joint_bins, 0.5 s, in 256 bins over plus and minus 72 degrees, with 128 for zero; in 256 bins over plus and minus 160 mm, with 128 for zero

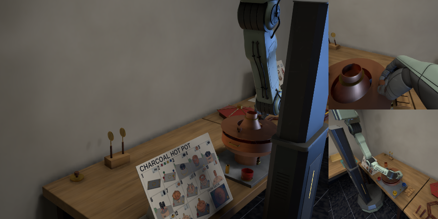R joints 92 23 78 45 -103 -57, 219 -478 231, 15 33 -93, 95 -31 4, 11, tips 19 42 148, 27 74 150, 5 69 150, -16 66 145. Torso joints 794. Base. Camera -448 1199 872, 57 -75 -34, -79 -61 2

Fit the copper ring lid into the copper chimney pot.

128 128 125 128 130 126 1 128 128 128 128 128 128 128 128 128 128 128 128 128 128 128 128
